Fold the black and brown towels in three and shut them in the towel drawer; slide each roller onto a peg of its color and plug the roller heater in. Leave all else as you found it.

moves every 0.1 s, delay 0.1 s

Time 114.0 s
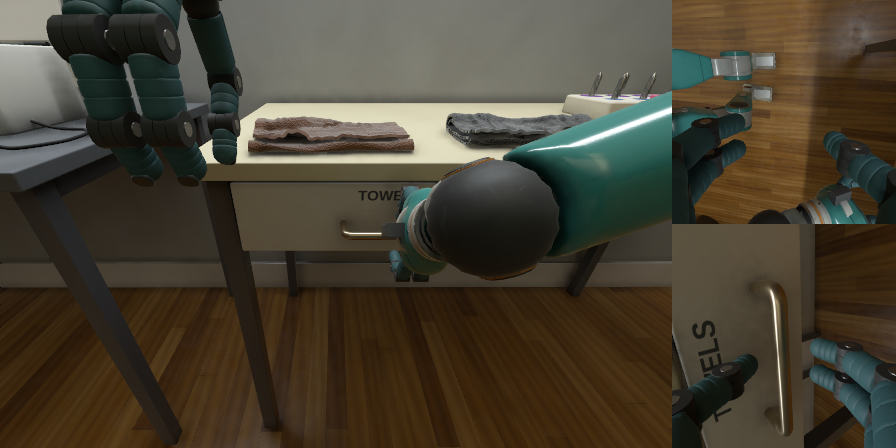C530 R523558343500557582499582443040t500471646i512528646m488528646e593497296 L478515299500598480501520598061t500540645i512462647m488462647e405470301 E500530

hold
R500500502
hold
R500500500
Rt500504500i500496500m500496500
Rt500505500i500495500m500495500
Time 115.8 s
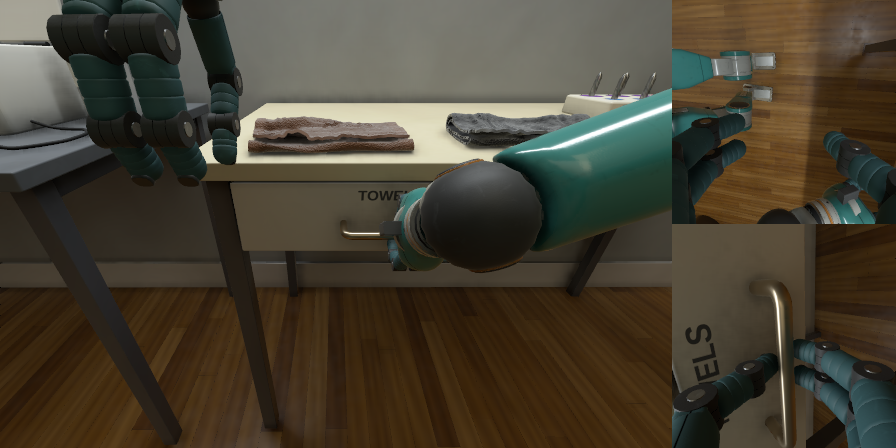C530 R523559345500557582500582443006t500489646i512512647m488512647e592497296 L478515299500598480501520598061t500540645i512462647m488462647e405470301 E500530

Rt500523486i500482491m500482491
Rt500536473i500471482m500471482
Rt500538469i500468480m500468480
Rt500534473i500469481m500470481
Rt500524481i500476486m500477486
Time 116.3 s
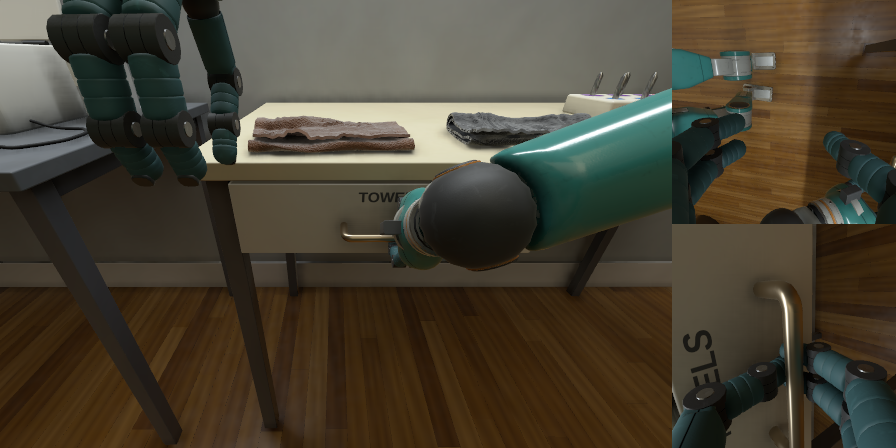C530 R524560345500557582500582443000t500504637i512502642m488502642e592497296 L478515299500598479501521598061t500540645i512462647m488462647e405470301 E500530

Ri500477486
Rt500485508i500503505m500504505
Ri500508505
Rt500500501i500497499m500497499
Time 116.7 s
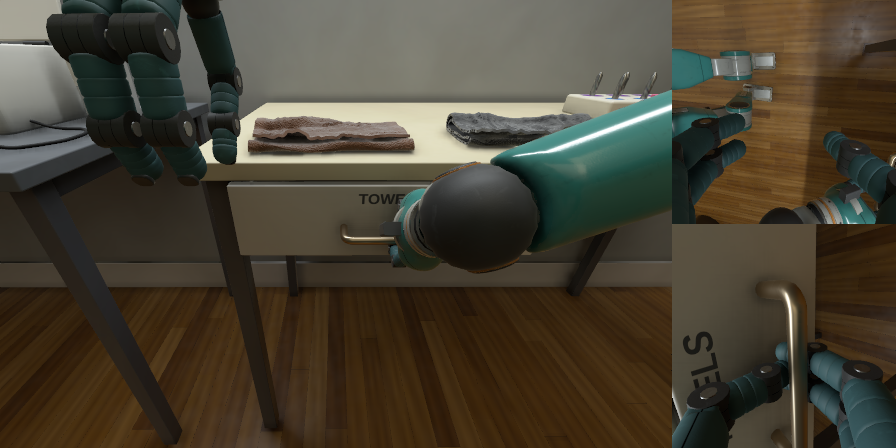C530 R524560345500557582500582443000t500501640i512504645m488504645e592497296 L478515299500598479501521598061t500540645i512462647m488462647e405470301 E500530

Rt500519487i500482489m500483489
R499499495t500535471i500469479m500471479e499498502
R499498492t500530474i500471481m500472481
Rt500528477i500472482m500473482
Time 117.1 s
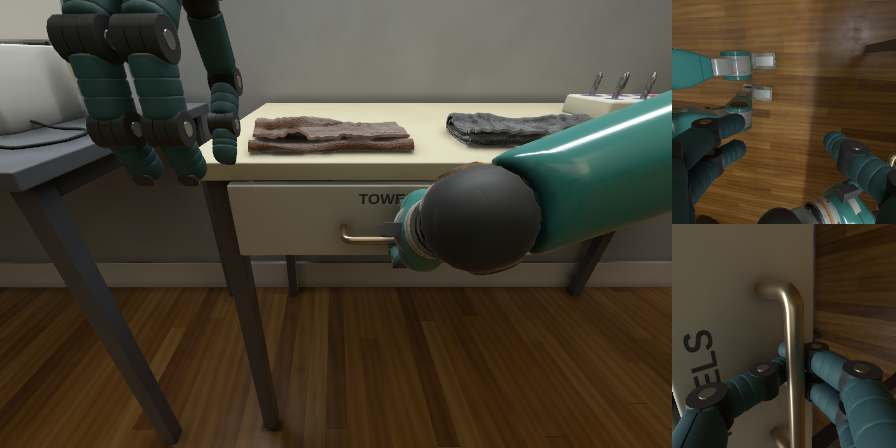C530 R524559344500557582499582443000t500503639i512502644m488502643e592496296 L478515299500598479501521598061t500540645i512462647m488462647e405470301 E500530

Rt500526479i500474483m500475484
hold
R500499499500500500500t500526478
hold
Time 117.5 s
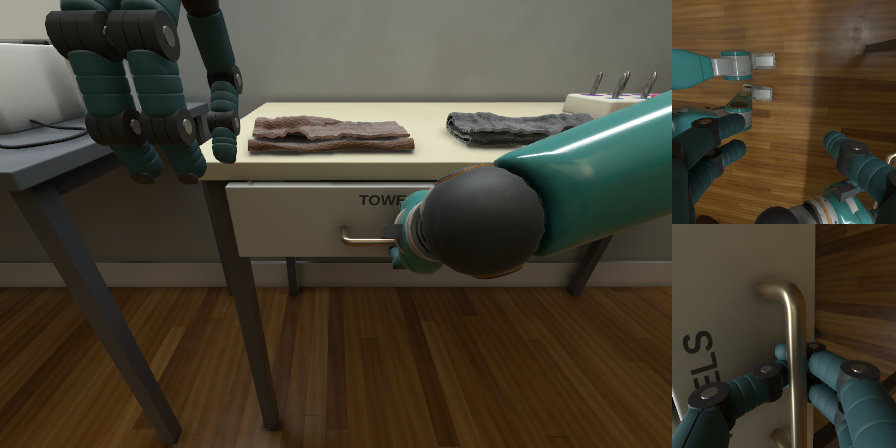C530 R524559344500557582499582443000t500504639i512502643m488502643e592497296 L478515299500598479501521598061t500540645i512462647m488462647e405470301 E500530

hold
hold
hold
R500498494
R500498489
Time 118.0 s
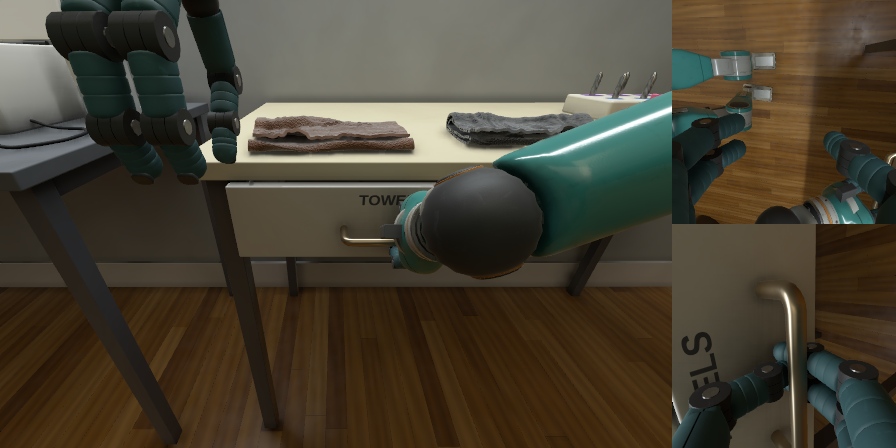C530 R524560344500557582499582443000t500504639i512500643m488500643e592497296 L478515299500598479501521598061t500540645i512462647m488462647e405470301 E500530

R500499482
R500498477
R499498475
R499498475499500500500
